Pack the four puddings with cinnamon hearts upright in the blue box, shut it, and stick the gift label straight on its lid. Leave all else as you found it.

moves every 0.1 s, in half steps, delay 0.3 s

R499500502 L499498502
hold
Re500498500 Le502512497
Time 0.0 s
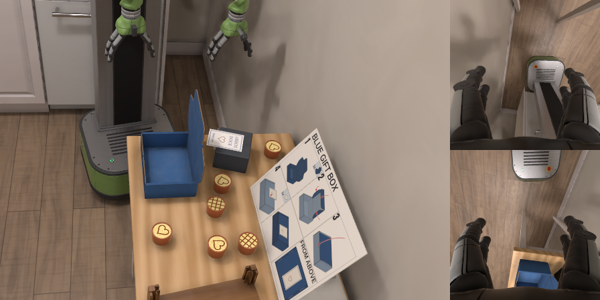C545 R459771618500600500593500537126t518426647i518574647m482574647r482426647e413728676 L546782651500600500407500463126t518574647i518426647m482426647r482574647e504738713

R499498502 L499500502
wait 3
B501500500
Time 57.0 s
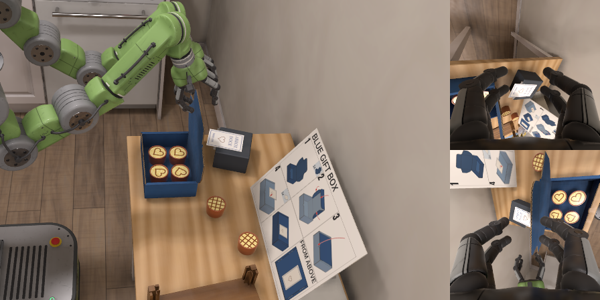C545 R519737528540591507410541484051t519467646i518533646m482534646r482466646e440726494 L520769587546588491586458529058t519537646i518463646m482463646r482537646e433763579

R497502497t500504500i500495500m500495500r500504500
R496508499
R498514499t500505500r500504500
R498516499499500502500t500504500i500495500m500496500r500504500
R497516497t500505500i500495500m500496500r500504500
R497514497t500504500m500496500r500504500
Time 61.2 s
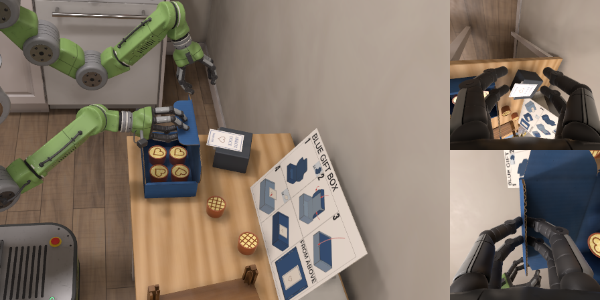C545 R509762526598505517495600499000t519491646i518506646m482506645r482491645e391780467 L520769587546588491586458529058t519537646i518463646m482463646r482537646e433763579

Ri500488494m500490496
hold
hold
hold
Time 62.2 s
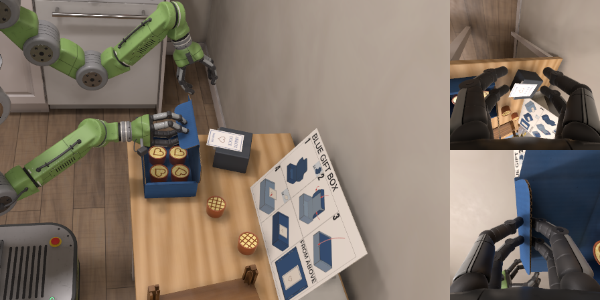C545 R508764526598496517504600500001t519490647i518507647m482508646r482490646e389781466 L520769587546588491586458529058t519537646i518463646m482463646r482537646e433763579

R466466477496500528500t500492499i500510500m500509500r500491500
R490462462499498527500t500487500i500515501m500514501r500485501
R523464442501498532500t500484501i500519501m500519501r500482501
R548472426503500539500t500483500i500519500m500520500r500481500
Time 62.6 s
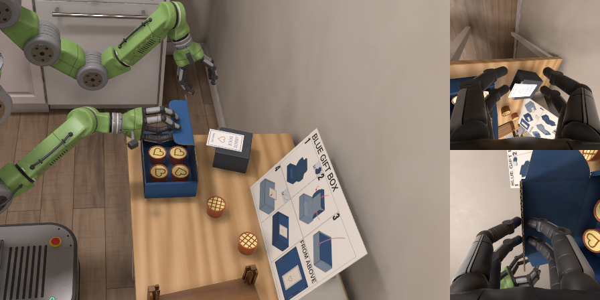C545 R500759524598513517487599498008t519487646i518510646m482510646r482487646e387777463 L520769587546588491586458529058t519537646i518463646m482463646r482537646e433763579

R565492415502498547500t500488500i500514500m500515500r500488500
R570514411502496554500
R570528406503498556500
R564538404505498557500
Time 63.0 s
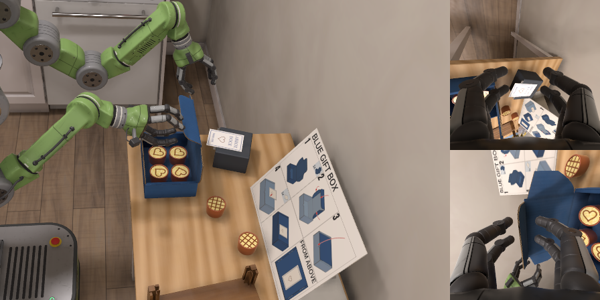C545 R507754511591538518462592499048t519467647i518531647m482531647r482467647e395771470 L520768586546588491586458529058t519537646i518463646m482463646r482537646e433763579

R562538410503498556500
R564536423501498551500
R566530454501498543500
R562522480501498532500
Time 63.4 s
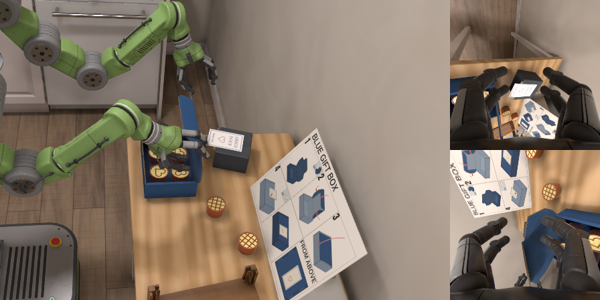C545 R521762491567571522428569499057t519463646i518536647m482537647r482463647e420761471 L520769587546588491586458529058t519537646i518463646m482463646r482537646e433763579

R547514500501498522500
R527508508500500513500
R510504508
R501500504
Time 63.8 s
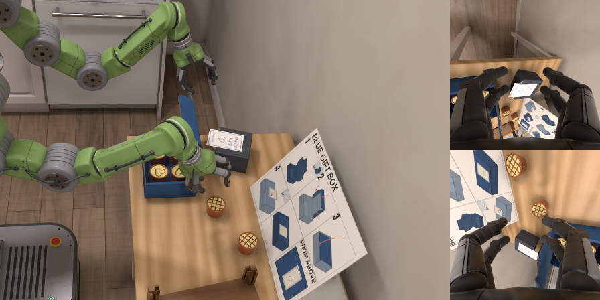C545 R535768482543587525411545498057t519463646i518536647m482537647r482463647e440748468 L520769586546588491586458529058t519537646i518463646m482463646r482537646e433763579

hold
hold
hold
hold
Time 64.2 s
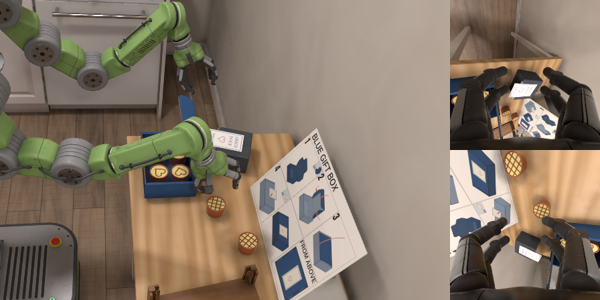C545 R538769484540588524409542498057t519463646i518536647m482537647r482463647e443747469 L520769586546588491586458529058t519537646i518463646m482463646r482537646e433763579

hold
hold
hold
hold
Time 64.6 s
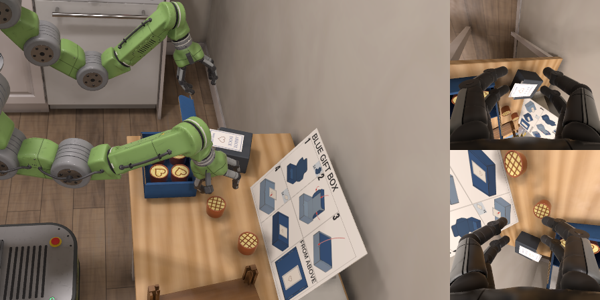C545 R538769484540588524409542498057t519463646i518536647m482537647r482463647e443747469 L520769586546588491586458529058t519537646i518463646m482463646r482537646e433763579

R494498506 L497498484
R493498514 L498498470
R491498520 L498498465
R491498520 L497498467
R486498514 L492498474
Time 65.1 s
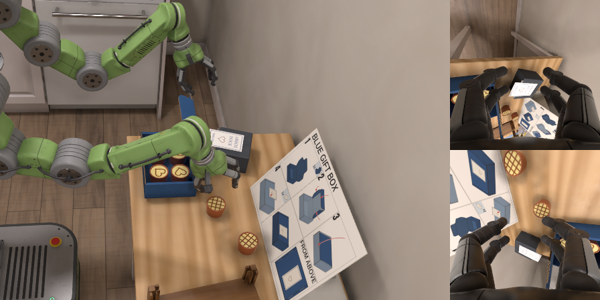C545 R537769485540588524409542498057t519463646i518536647m482537647r482463647e442748469 L520769583546588491586458529058t519537646i518463646m482463646r482537646e433763578

R482496508 L486498484
R476496506 L481496489
R475496506 L476496489500502500500
R471496511500496500500 L474496482500506500500
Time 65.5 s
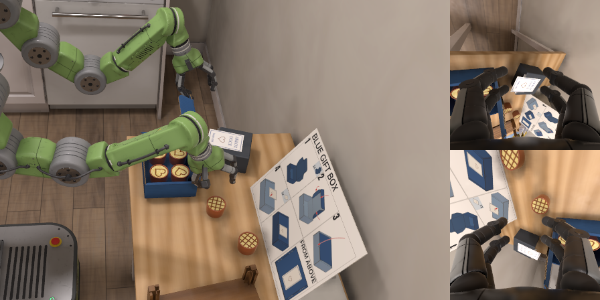C545 R535769488541588524409542498057t519463646i518536647m482537647r482463647e440749471 L519768578546588491586458529058t519537646i518463646m482463646r482537646e432764575

R467494516500492500500 L475494476500510500500
R467494526502482501500m500503500 L479494465498518499500
R468494535499474502500 L481492457500526500500m500497500
R473496533497468501500m500502500 L486494461502532501500m500498500
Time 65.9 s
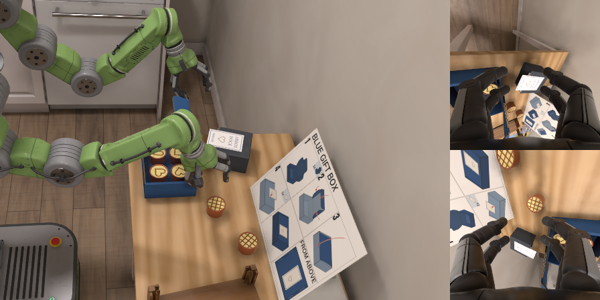C545 R529768489541588524410543495057t519463646i518536647m482535647r482463646e436750471 L514768576546588490587458525058t519537646i518463646m482465646r482537646e430766574

R478496532496464501500 L489496464503534503500
R482498532494464500500e504478508 L491498465505536504500e508494496
R482496532493464502500e505478508 L493498466508536503500
R481498529492464499500m500499500 L492496469508536501500
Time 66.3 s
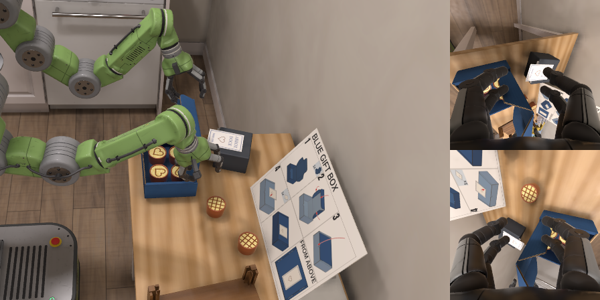C545 R524768496534589531413542473057t519463646i518536647m482538647r482463647e435749472 L512768567542589482591458504058t519537646i518463646m482462646r482537646e430765572

R482498526491464497500 L491496471510536502500m500501500
R483500524489466496500m500498499 L489500471511536500500
R482498526489466496500 L489498471511534500500m500503500
R479500522489468494500 L488500474511532498500
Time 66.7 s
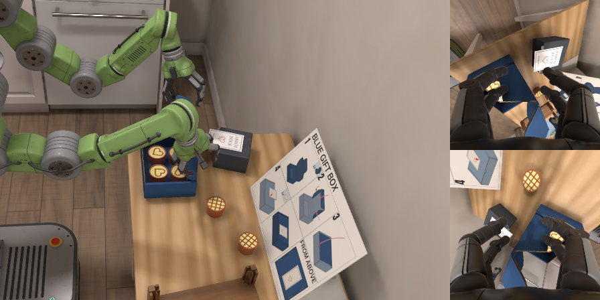C545 R521768502526591533425540448057t519463646i518536647m482539647r482463647e435745474 L510768561535591478589460476058t519537646i518463646m482461647r482537646e431763570

R476504519490470492500m500498500 L484504475512530496500
R467512509491476488500m500497500 L473510480512522491500m500503500
R461518503493482483500 L463516485511516487500e462536488
R455524501497488480500m500497500 L458524487508512484500e448544490
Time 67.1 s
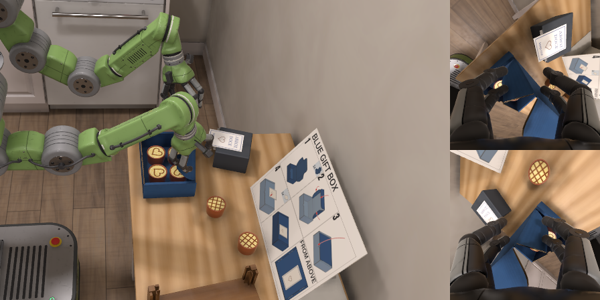C545 R517769506522592531442538428057t519463646i518536647m482538646r482463646e434744476 L508769555531593478579462452058t519537646i518463646m482462647r482537646e430760568

R456528499498492476500 L457530489506510483500m500503500
R458532498501496475500e419544488 L460534492503506486500e469528497
R461536497502498477500m500498501 L464536493500504489500
R465540496503500480500 L468540495500500489500
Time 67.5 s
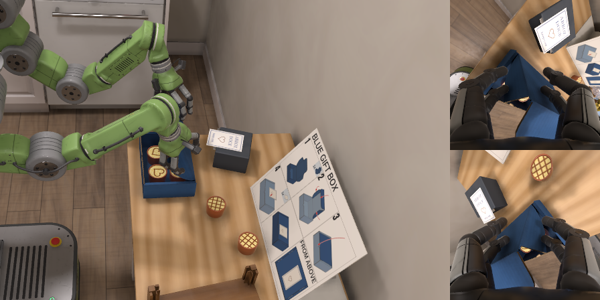C545 R509773506533589531456543421057t519463646i518536647m482537646r482463647e421753474 L501773552539590481569458441058t519537646i518463646m482463647r482538646e419769565

R468540495504500482500r500501500 L471540498497498490500m500503500r500499500
R474536497504500484500 L475538498496498494500r500498500
R479530499503500486500 L481532500497498497500
R487520500m500497499r500502500 L489518500
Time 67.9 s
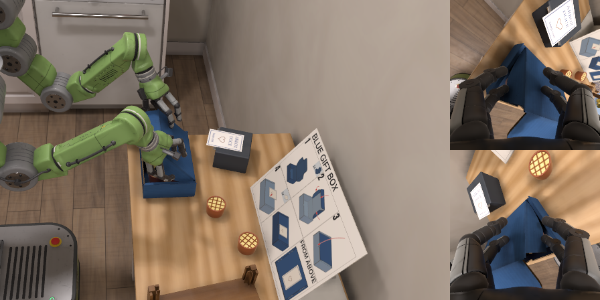C545 R502781505546582533464551422057t519463646i518536647m482537647r482462646e404761471 L494782551546587480564452440058t519537646i518463646m482463647r482538646e408778565

L496506501
Lr500497501
Rr500503500
hold
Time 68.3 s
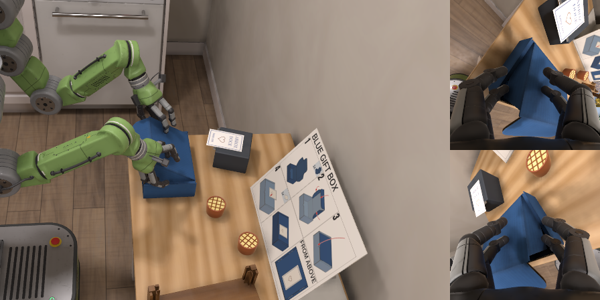C545 R499785505552579534468554422057t519463646i518536647m482537647r482462646e397765470 L492786551547586479564450441058t519537646i518463646m482463647r482538646e403781566

R498498499500502500500 Lr500497500
Rm500496499 Lr500496500
R497500501r500503500
Rr500504500 L496498501r500496499
L488488504499496497500
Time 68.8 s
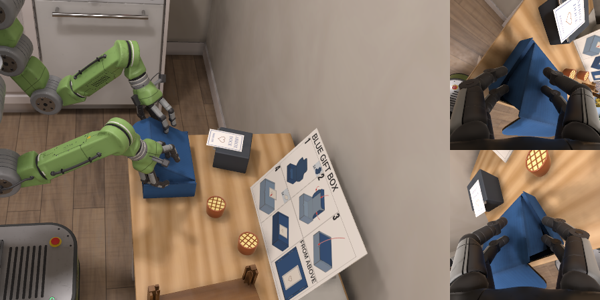C545 R499785505552579534467554423057t519463646i518536647m482538647r482462646e397765470 L492786551547586479564450442058t519537646i518463646m482463647r482538647e403781566

L479476512498490493500r500496499
L467462516497486490500m500502499
L458452517498480489500m500499499r500501500
L448444509498474489500m500498500r500502500
